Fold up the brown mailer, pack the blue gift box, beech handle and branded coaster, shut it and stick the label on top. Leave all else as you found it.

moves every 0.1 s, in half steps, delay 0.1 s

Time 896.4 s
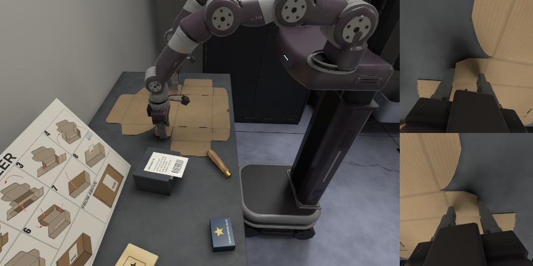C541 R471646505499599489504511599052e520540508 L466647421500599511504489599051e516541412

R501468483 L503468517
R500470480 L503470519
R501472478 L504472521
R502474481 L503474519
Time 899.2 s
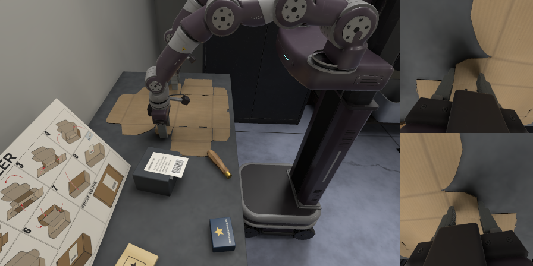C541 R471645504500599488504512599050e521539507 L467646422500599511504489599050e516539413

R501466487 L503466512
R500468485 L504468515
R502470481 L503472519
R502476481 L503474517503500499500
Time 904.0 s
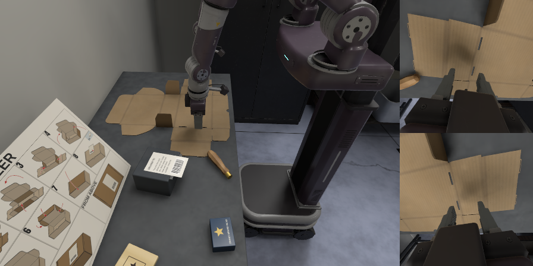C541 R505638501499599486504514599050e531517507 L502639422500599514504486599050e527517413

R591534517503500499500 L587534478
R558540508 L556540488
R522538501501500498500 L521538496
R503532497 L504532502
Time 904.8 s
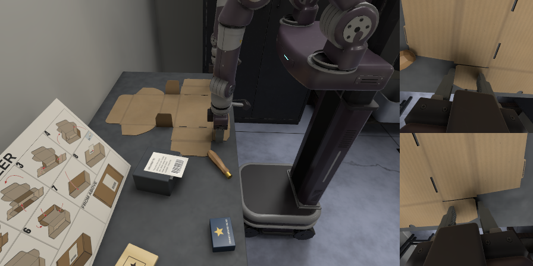C541 R522650503500599488504512599050e538526509 L519651418501599512504488599050e533526411

R500486491 L501486507
R500478491 L500478509
R500472491 L502472510
R501470492 L501468507
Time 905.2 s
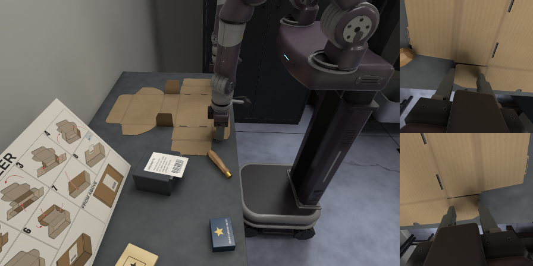C541 R522647502500599488504512599050e538523507 L519648420501599511504489599050e533523412

R501468492 L503468508
R500468489 L503470512500500500500
R500470485 L502470516
R500472480 L503472519
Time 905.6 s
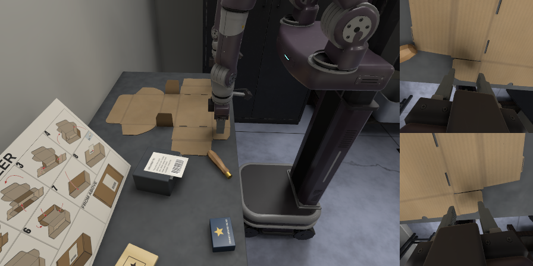C541 R522641500499599488504512599050e539517506 L519642422500599512504488599050e534517413

R499476482 L503476517
R502486505494500499500 L502486495506500501500
R504502530489500500500e507510543 L501502470513500499500e507502479
R505538537487500501500 L500538461513500499500
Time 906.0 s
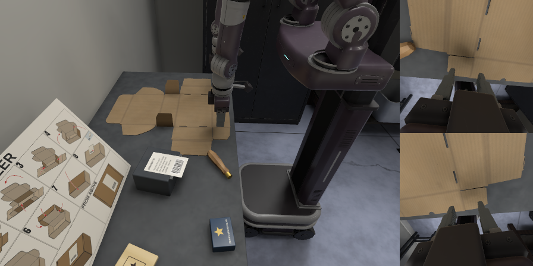C541 R522636498500599486504514599050e540513505 L519637424500599514504486599050e536512414

R506568531487500501500 L500568467513500499500
R503550519 L500552480509500500500
R501518507497500501500
hold
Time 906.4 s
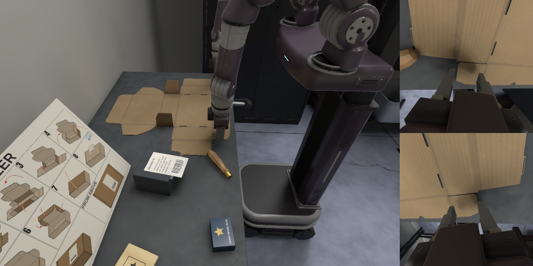C541 R522646504500597477504523597050e540524514 L518647417501597523504477597050e535524405

hold
hold
hold
R500490504513498499500 L502490505488498501500
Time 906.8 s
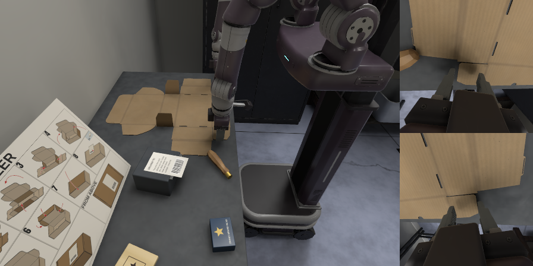C541 R522646505499597477504523597050e541524514 L519647417501597523504477597050e535524405

R499484506522498499500 L505484509478498501500
R500502504515498500500 L506502507484498502500
R502526501 L503526503
R502528496 L501530503
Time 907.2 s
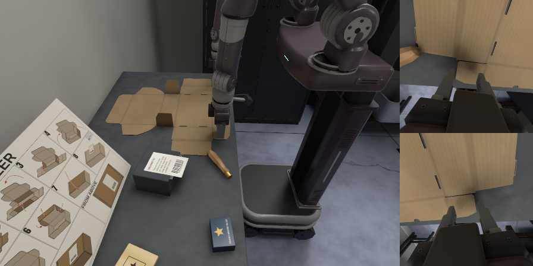C541 R522645506500599487503513599050e538521511 L519646418500599512503488599050e534521410

R501520494 L502520505500500500500
R502510490 L504510511
R501500487 L502500514500500500500
R500494489 L501494512
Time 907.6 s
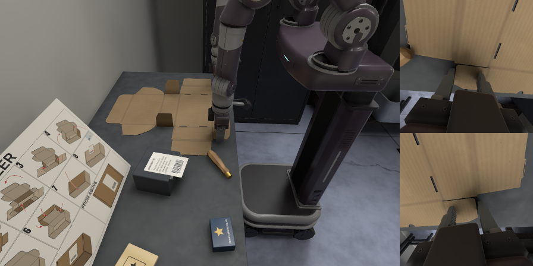C541 R522650504500599488503512599051e537526510 L519651419500599512502488599051e534526412

R500486491 L501486507
R501478492 L501478507
R502472490 L502472510
R501468487 L503470512
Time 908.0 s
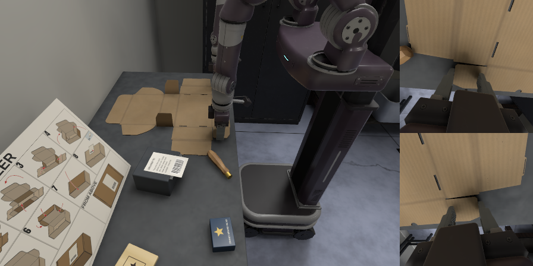C541 R521648504500599489502511599052e537523509 L519649420500599511502489599052e534523413

R502468486 L502468514
R501470483 L501468518
R500470480 L502470521
R499472478 L501472522
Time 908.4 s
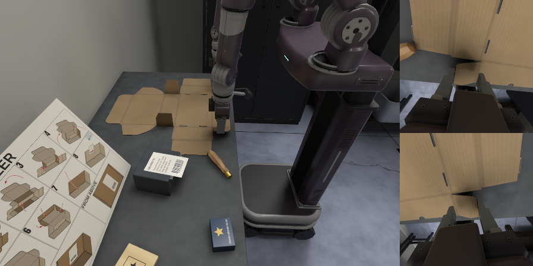C541 R522641502500599489503511599051e538517507 L519642422500599511502489599051e534517414

R500476480 L502478521
R500484504493500501500 L500486496508500501500
R502500529487500501500 L501500470513500499500
R504538535485500500500 L501536463513500499500
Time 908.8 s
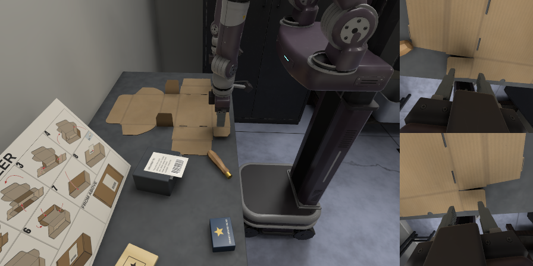C541 R521636499500599486503514599050e540513506 L519638425500599514502487599050e536513415

R503568532487500501500 L501566468513500499500
R503550519 L500550480
R502516505
R504500502
